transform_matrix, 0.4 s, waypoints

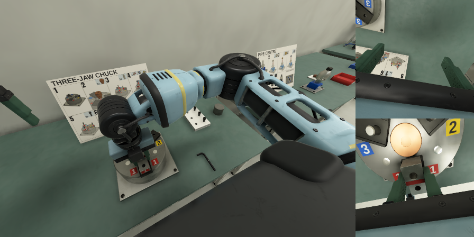R 406 -4 121, 1 -3 -100, 1 -100 3, 32. L 514 252 303, -1 0 -100, 0 100 0, 110. Base. Head -26 46. Camera 188 -35 508, 63 -30 -72, -44 -90 0
right matrix: 1.000 0.013 0.006 0.406 0.013 -0.999 -0.029 -0.004 0.006 0.029 -1.000 0.121; gripper: 0.032
left matrix: -1.000 0.000 -0.007 0.514 0.000 1.000 -0.001 0.252 0.007 -0.001 -1.000 0.303; gripper: 0.110
base: 0.000 0.000 0.000
head: -0.452 0.801

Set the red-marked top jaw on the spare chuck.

right matrix: 1.000 0.005 0.006 0.405 0.005 -1.000 -0.010 -0.003 0.005 0.010 -1.000 0.118; gripper: 0.000
head: -0.450 0.800
